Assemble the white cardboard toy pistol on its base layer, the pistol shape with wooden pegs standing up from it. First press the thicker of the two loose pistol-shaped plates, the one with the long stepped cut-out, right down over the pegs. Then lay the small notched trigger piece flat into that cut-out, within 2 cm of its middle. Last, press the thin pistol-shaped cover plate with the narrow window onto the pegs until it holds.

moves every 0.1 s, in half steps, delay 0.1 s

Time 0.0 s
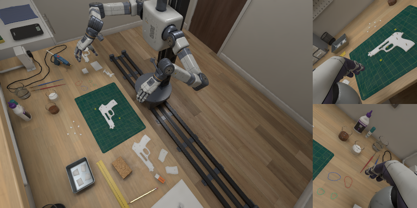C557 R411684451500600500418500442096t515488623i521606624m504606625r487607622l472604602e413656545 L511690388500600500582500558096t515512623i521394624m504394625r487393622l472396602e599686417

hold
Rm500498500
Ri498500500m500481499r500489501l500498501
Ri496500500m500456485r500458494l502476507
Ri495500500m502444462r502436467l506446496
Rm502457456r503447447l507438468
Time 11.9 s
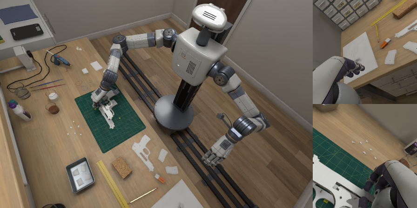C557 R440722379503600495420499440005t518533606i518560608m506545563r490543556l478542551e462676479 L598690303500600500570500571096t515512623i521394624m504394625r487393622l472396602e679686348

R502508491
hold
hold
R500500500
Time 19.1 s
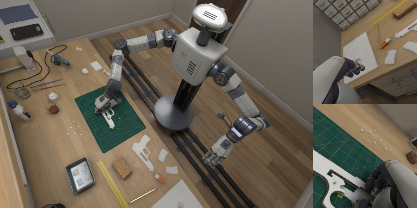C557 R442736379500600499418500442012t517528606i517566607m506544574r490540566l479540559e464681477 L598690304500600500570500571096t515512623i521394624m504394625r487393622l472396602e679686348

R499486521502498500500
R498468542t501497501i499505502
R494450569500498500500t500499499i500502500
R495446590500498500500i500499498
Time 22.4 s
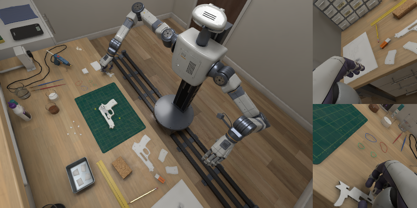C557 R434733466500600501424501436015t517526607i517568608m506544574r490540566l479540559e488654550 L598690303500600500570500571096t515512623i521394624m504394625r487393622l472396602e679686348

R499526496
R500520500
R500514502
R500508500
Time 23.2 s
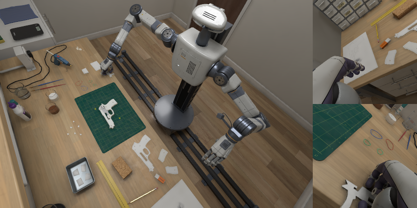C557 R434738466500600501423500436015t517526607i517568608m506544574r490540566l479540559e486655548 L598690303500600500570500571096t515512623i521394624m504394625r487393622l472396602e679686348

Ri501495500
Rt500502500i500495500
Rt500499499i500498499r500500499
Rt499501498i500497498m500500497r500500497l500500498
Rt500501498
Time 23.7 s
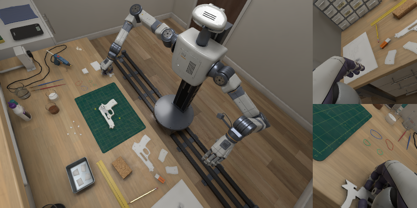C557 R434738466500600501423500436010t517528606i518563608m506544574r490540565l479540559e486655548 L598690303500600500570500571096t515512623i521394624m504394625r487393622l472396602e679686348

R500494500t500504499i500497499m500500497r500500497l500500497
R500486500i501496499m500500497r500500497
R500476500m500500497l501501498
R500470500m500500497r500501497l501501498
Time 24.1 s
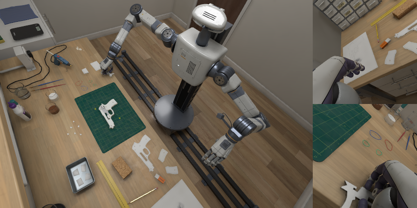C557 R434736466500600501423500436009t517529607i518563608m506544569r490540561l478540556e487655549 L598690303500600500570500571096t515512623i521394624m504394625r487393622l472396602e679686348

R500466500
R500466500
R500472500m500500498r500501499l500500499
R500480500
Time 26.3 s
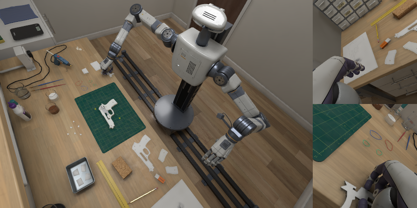C557 R434737466500600501424500436009t517529607i518563608m506544566r490542559l479541554e486655548 L598690303500600500570500571096t515512623i521394624m504394625r487393622l472396602e679686348

Rt499500500i500499500
Rt500498500i500502500
Rt500495500i500505500
hold
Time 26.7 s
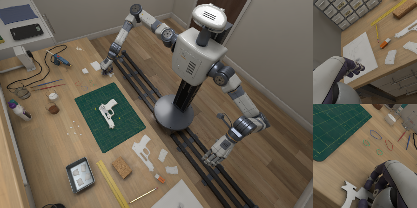C557 R434738466500600501423500436012t517528607i518565608m506544566r490542559l479541554e486655548 L598690303500600500570500571096t515512623i521394624m504394625r487393622l472396602e679686348

Rt500498500i499504500m500500503r500500502l500500502
Rm500500505r500500503l500498503
Rm500500506r500501503
R500494500m500500505r500500502l501499503
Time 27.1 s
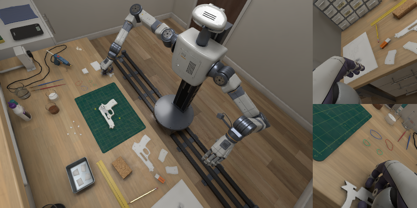C557 R434738466500600501423500436016t517525607i517569608m506544570r490542562l478539556e486655548 L598690303500600500570500571096t515512623i521394624m504394625r487393622l472396602e679686348

R500482500r500500502
R502472508m500500502
R507468519r500500502l500500502
R513462530r500499501
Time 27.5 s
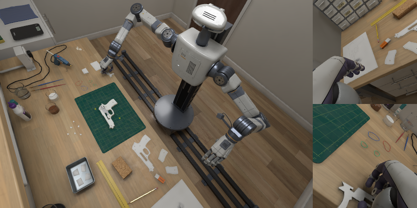C557 R434733467500600501423500436016t517525607i517569608m506544574r490542564l479539559e489653550 L598690303500600500570500571096t515512623i521394624m504394625r487393622l472396602e679686348

R518452541i500499499r500499501e545476534
R518454541r500499501
R514466532
R509482519500500498500r500499501
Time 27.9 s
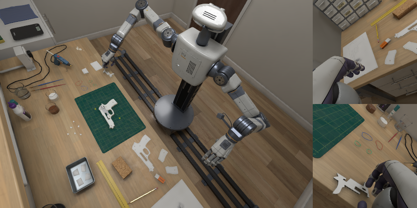C557 R437725475500600500423500436015t517525607i517568607m506544574r490541565l479539560e497648556 L598690304500600500570500571096t515512623i521394624m504394625r487393622l472396602e679686348

R504490507
hold
R500498502
hold
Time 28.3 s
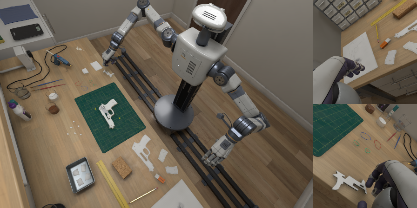C557 R438723476501600500423501436015t517526607i517568607m506544574r490540566l479539560e498647557 L598690303500600500570500571096t515512623i521394624m504394625r487393622l472396602e679686348

hold
hold
R492512483
R486522468500498500500
R484532461
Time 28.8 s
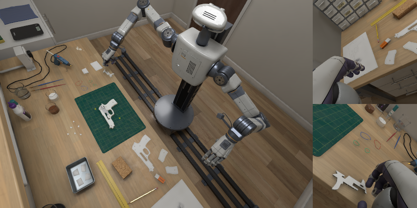C557 R437725474500600500424501436015t517526607i517568607m506544574r490540566l479539560e495649555 L598690304500600500570500571096t515512623i521394624m504394625r487393622l472396602e679686348

R483534465500498500500
R487534470
R491534478500498502500
R495532487
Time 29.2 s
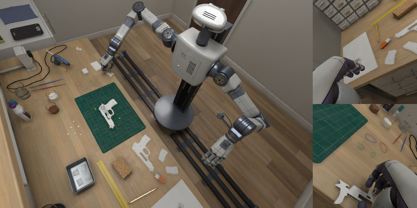C557 R434731467501600500424501435015t517526607i517568607m506544574r490540566l479539560e489653550 L598690303500600500570500571096t515512623i521394624m504394625r487393622l472396602e679686348

R496530493
R498522499
R500518498
R500512500
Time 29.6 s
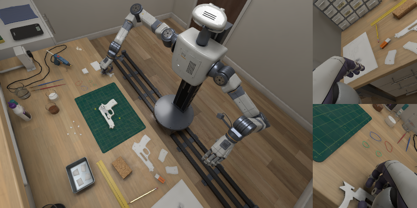C557 R433737466500600500425500434015t517526607i517568607m506544574r490540566l479539560e487655549 L598690303500600500570500571096t515512623i521394624m504394625r487393622l472396602e679686348

R500508500
hold
hold
Rt500505499i500496500
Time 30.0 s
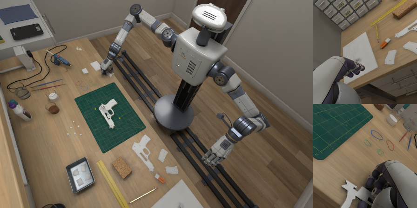C557 R433738466500600501425500434015t517526607i517568607m506544574r490540566l479539560e486655548 L598690303500600500570500571096t515512623i521394624m504394625r487393622l472396602e679686348

hold
Ri500495501
Rt500502500i500495500
Rt500498500i500499500
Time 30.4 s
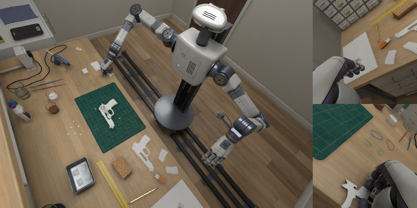C557 R433738466500600500425500434009t517529606i518564608m506544574r490540566l479539560e486655548 L598690303500600500570500571096t515512623i521394624m504394625r487393622l472396602e679686348

Rt500500499i500498498m500500498r500501498l500500498
Rt500501499m500500497r500500497
R500494500t501504499i501497499m500500497l501500497
R500486500m500500497r500500497
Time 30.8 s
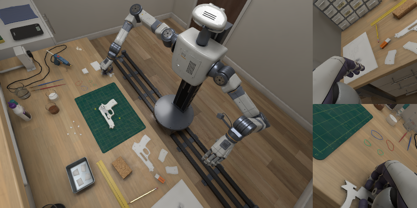C557 R433738466500600501425500434009t517529606i518563607m506544571r490540563l479539558e487655548 L598690303500600500570500571096t515512623i521394624m504394625r487393622l472396602e679686348

R500476500m500500497r500500497l501501497
R500472500t500503499i500496499m500500497
R500466500m500500497r500501498
R502466500l500501498
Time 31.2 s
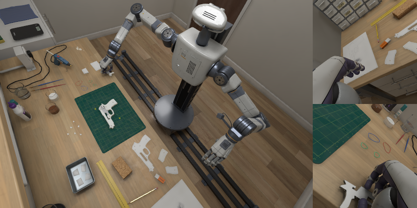C557 R433732466500600500425500434009t518529607i518563608m506544568r491540561l479540555e488654550 L598690303500600500570500571096t515512623i521394624m504394625r487393622l472396602e679686348

R500472500
R500480500r499501499
R500490500
hold
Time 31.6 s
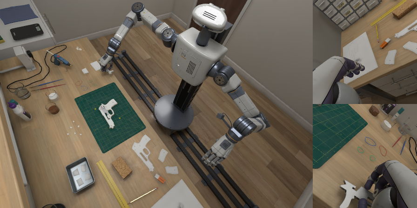C557 R434728466500600501425500434009t518529607i518563608m506544567r490542559l479541553e489653551 L598690303500600500570500571096t515512623i521394624m504394625r487393622l472396602e679686348

hold
R500500500
hold
R502492489
R503478470498500499500
R505468443
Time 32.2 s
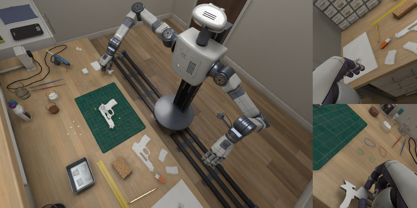C557 R434726463500600500425500434009t518529607i518563608m506544567r490542559l479541553e488653550 L598690304500600500570500571096t515512623i521394624m504394625r487393622l472396602e679686348

R508466420498502499500
R508468405497504497500
R509474399495504497500
R508482397495504497500
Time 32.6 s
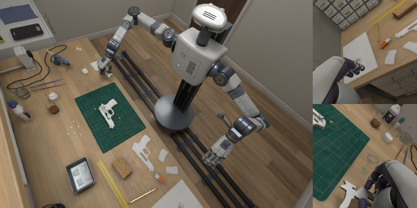C557 R436720445502600498423500436009t518529607i518563608m506544567r490542559l479541553e479659541 L598690303500600500570500571096t515512623i521394624m504394625r487393622l472396602e679686348

R510486397
R510490397498504499500e450528419
R510494397496504499500
R510496397496504499500
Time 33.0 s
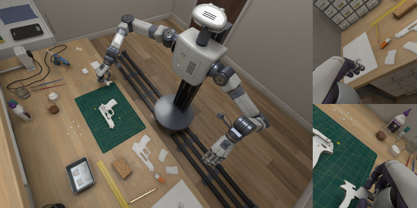C557 R438717424503600495422500438009t518529607i518563608m506544567r490542559l479541553e469666524 L598690303500600500570500571096t515512623i521394624m504394625r487393622l472396602e679686348

R512502394496502499500
R510506395496502499500
R510510397498502499500
R510514403498504499500
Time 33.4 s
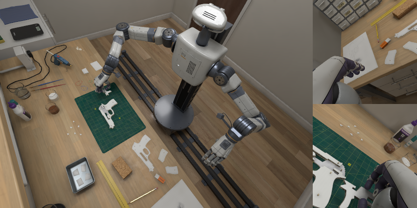C557 R440718403505600493421499439009t518529607i518563608m506544567r490542559l479541553e463671505 L598690303500600500570500571096t515512623i521394624m504394625r487393622l472396602e679686348

R510518413498502499500
R508520432
R505518452498500500500
R503514470
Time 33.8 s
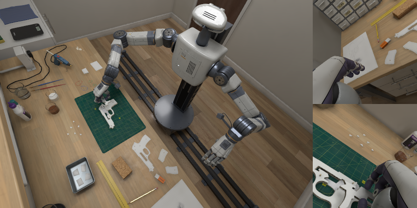C557 R442722388506600492420500440009t518529607i518563608m506544567r490542559l479541553e462675491 L598690303500600500570500571096t515512623i521394624m504394625r487393622l472396602e679686348

R501510487
R499506496
R500502500
hold
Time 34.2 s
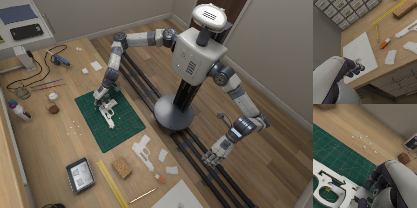C557 R442723386505599491420499440009t518529607i518563608m506544567r490542559l479541553e462676489 L598690303500600500570500571096t515512623i521394624m504394625r487393622l472396602e679686348

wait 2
R499510488
R499520478
R499528469500500498500
R497530472
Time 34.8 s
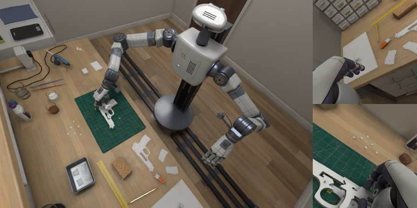C557 R442726383506599491420499440009t518529607i518563608m506544567r490542559l479541553e462677485 L598690303500600500570500571096t515512623i521394624m504394625r487393622l472396602e679686348

R500528482502500501500
R501522494503500503500
R500516500503500503500
R498510500
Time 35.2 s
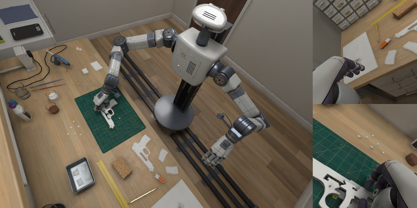C557 R442731380505600493420500440009t518529607i518563608m506544567r490542559l479541553e463679482 L598690303500600500570500571096t515512623i521394624m504394625r487393622l472396602e679686348

R500508500
R500506500
hold
R500502500
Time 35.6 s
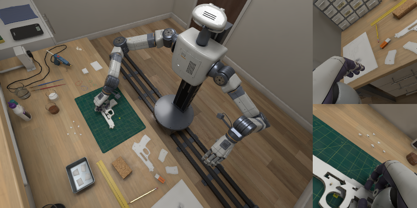C557 R442733380504600493420499440009t518529607i518563608m506544567r490542559l479541553e463680482 L598690303500600500570500571096t515512623i521394624m504394625r487393622l472396602e679686348

R500504500
hold
R500504500
R500504500
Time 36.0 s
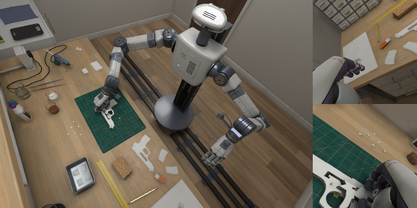C557 R442733380504600493420499440009t518529607i518563608m506544567r490542559l479541553e463680482 L598690303500600500570500571096t515512623i521394624m504394625r487393622l472396602e679686348

hold
hold
hold
R500502502498502499500
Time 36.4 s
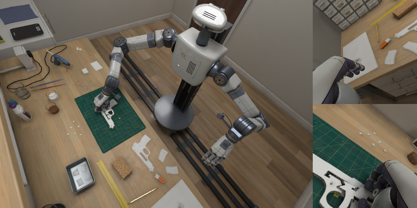C557 R442734380504600493420499440009t518529607i518563608m506544567r490542559l479541553e463680482 L598690303500600500570500571096t515512623i521394624m504394625r487393622l472396602e679686348

R500502502495502497500
R500504502495502497500
R500504500
R500506498
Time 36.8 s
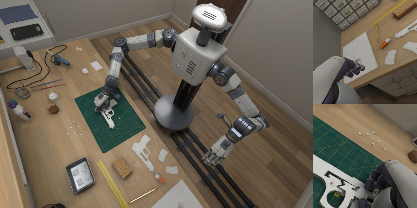C557 R442734380506599491419499441009t518529607i518563608m506544567r490542559l479541553e463681483 L598690304500600500570500571096t515512623i521394624m504394625r487393622l472396602e679686348

hold
hold
R500502500500502500500
R500502502500500500500
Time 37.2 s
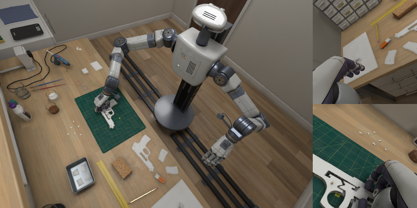C557 R442735380506599490419499441009t518529607i518563608m506544567r490542559l479541553e463681483 L598690303500600500570500571096t515512623i521394624m504394625r487393622l472396602e679686348

R500502502500498500500
Rt499503498i501496498
R500502500t499502499i501497499
Rt500501500i500499500
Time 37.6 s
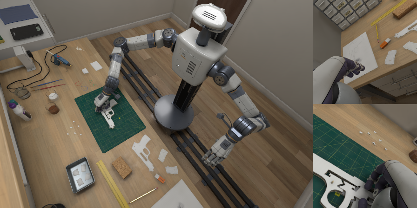C557 R442735380506599490420499440009t517530607i518563608m506544567r490542559l479541553e463681483 L598690303500600500570500571096t515512623i521394624m504394625r487393622l472396602e679686348

Rt500499500i499501500
Rt500496500i499503500
Rt500495501i499505500
Rt500497500m500500502r500500502l500499501
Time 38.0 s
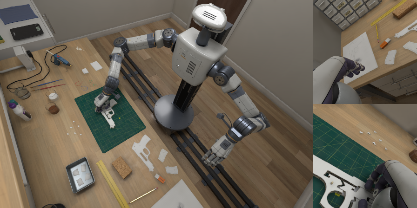C557 R442735380506599490420499440012t517527607i517565608m506544567r490542559l479541553e463681483 L598690303500600500570500571096t515512623i521394624m504394625r487393622l472396602e679686348

hold
hold
R500500500l500500501
R500492500
R500480502
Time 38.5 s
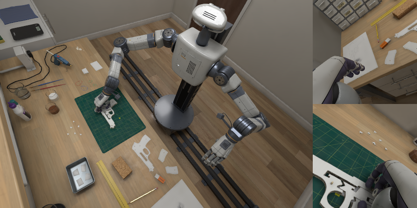C557 R442735380506599491420499440015t517526607i517568608m506544569r490542561l478540555e463681483 L598690303500600500570500571096t515512623i521394624m504394625r487393622l472396602e679686348

R504450516m500500502r500499501l501500501
R507428529m500500504r500499503l501499502
R507442527m500500504r500499503l501499503
R505474513i500500499m500500503
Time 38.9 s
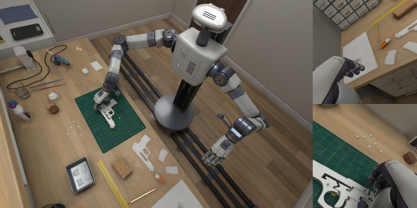C557 R443725384506599490420499441015t517526607i517568608m506544571r490541563l479539556e462676488 L598690303500600500570500571096t515512623i521394624m504394625r487393622l472396602e679686348

Rm500500502r500500502l500500502
hold
Rl500500501
hold
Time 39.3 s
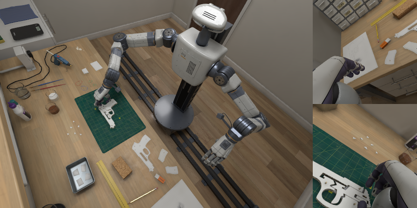C557 R443723385506599491420499440015t517526607i517568608m506543574r490541565l478539559e462676488 L598690303500600500570500571096t515512623i521394624m504394625r487393622l472396602e679686348

hold
B500503504
B502514514
B505530528
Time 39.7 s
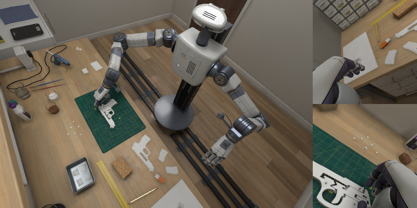C557 R444723383506599490420499440015t517526607i517568608m506543574r490541566l478539559e463676484 L599690303500600500570500572096t515512623i521394624m504394625r487393622l472396602e682686348

B509544541
B512553550
B514556554
R499500502500502500500 B515555553
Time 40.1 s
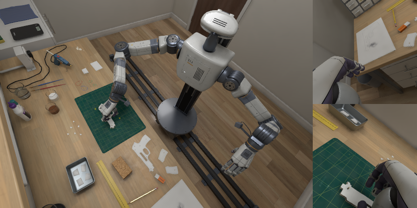C557 R462723354507599491427499432015t517526607i517568608m506543574r490541566l478539559e470676459 L625690290500600500562500579096t515512623i521394624m504394625r487393622l472396602e701686344

B515547546
B514535536
B510521523
hold
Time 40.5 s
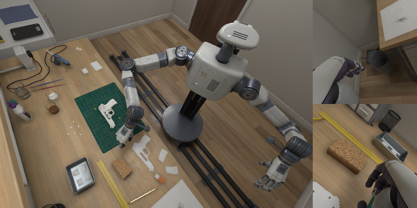C557 R491723315508599493437499422015t517526607i517568608m506543574r490541566l478539559e483676418 L662691276499600500549500587096t515512623i521394624m504394625r487393622l472396602e729686341

hold
hold
hold
hold
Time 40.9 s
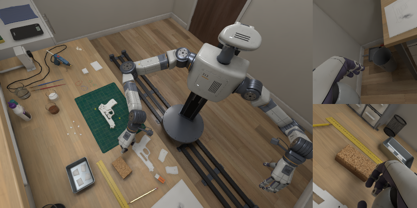C557 R491723315508599492438499422015t517526607i517568608m506543574r490541566l478539559e483676419 L662690277500600500549500587096t515512623i521394624m504394625r487393622l472396602e729686341

hold
hold
hold
hold
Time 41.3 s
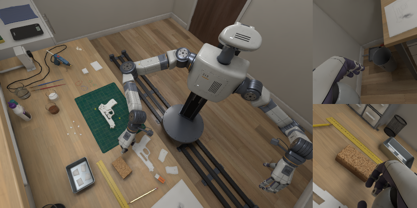C557 R492723314508599492438499422015t517526607i517568608m506543574r490541566l478539559e483676419 L662690276500600500549500587096t515512623i521394624m504394625r487393622l472396602e729686341

hold
R526494506503506503500t499493500i499508500
R555486516508514506500t498491501i499509500
R585484521511520510500
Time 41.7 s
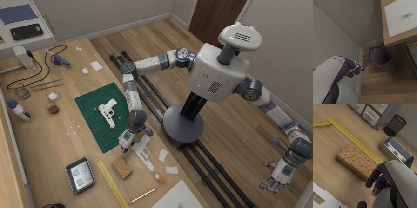C557 R495723315507600493436499424020t517522607i517572608m506544574r490541566l478539559e483676417 L662690276500600500549500587096t515512623i521394624m504394625r487393622l472396602e729686341

R598488524511522512500t499496500
R583498519510516508500
R553508514
R525512508504504501500
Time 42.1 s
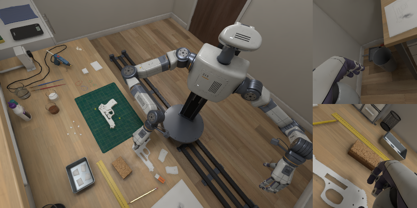C557 R511721319500600499427500432029t516517607i516577608m506544574r490541566l478539559e486677408 L663690276500600500549500587096t515512623i521394624m504394625r487393622l472396602e729686341

R509508504
hold
hold
R492512483
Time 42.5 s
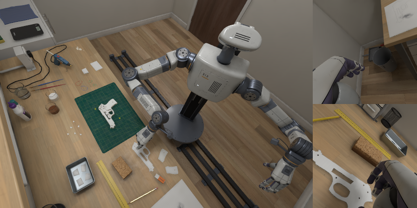C557 R513722320500600501426500433029t516516607i516577608m506544574r490541566l478539559e487677407 L662690276500600500549500587096t515512623i521394624m504394625r487393622l472396602e729686341

R484524467
R480534460
R483536463
R487538470498502500500
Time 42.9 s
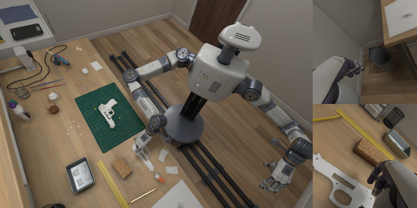C557 R510727314500600501426501433029t516516607i516577608m506544574r490541566l478539559e489679404 L662690276500600500549500587096t515512623i521394624m504394625r487393622l472396602e729686341

R490538476
R492536485
R496530493
R497524497
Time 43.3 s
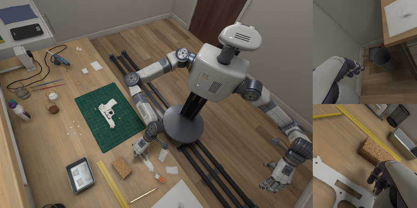C557 R509735310500600500425500434029t516516607i516577608m506544574r490541566l478539559e491682402 L662690276500600500549500587096t515512623i521394624m504394625r487393622l472396602e729686341

R498520499
R500514500
R502508501
hold
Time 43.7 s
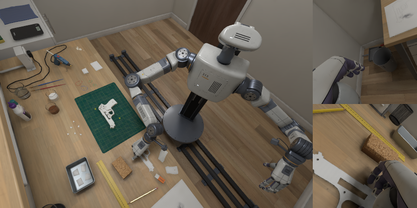C557 R508738309500600500425500434029t516516607i516577608m506544574r490541566l478539559e491684402 L662690276500600500549500587096t515512623i521394624m504394625r487393622l472396602e729686341

R500502500
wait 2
Rt501500500
hold
Rt501505499i500495500
Rt501506499
